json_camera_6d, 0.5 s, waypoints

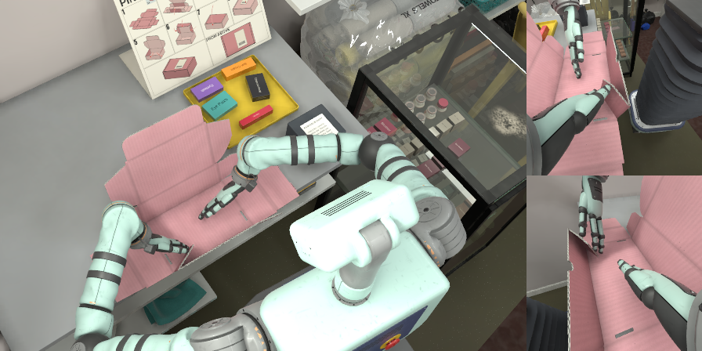R -76 115 1594, 20 90 39, -94 7 34, 24, tips 46 88 62, 22 121 81, 4 128 87. L -237 225 1504, 6 92 39, -52 36 -77, 25, tips 46 -87 63, 22 -121 81, 3 -128 85. Base. Camera 2340, 7 -48 -87
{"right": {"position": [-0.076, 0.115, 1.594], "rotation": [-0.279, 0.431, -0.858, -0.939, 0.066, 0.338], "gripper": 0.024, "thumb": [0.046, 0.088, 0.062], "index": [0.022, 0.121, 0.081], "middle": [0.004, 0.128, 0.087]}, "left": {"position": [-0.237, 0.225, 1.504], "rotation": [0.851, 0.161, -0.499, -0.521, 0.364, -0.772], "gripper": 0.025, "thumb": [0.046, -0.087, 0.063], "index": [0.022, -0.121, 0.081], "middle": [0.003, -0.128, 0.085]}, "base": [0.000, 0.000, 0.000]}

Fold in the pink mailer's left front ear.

{"right": {"position": [-0.072, 0.121, 1.602], "rotation": [-0.315, 0.423, -0.850, -0.911, 0.116, 0.395], "gripper": 0.009, "thumb": [0.047, 0.088, 0.063], "index": [0.022, 0.121, 0.081], "middle": [-0.011, 0.112, 0.099]}, "left": {"position": [-0.298, 0.227, 1.471], "rotation": [0.843, 0.198, -0.500, -0.537, 0.365, -0.761], "gripper": 0.024, "thumb": [0.046, -0.088, 0.062], "index": [0.022, -0.121, 0.081], "middle": [0.003, -0.128, 0.086]}, "base": [0.000, 0.000, 0.000]}
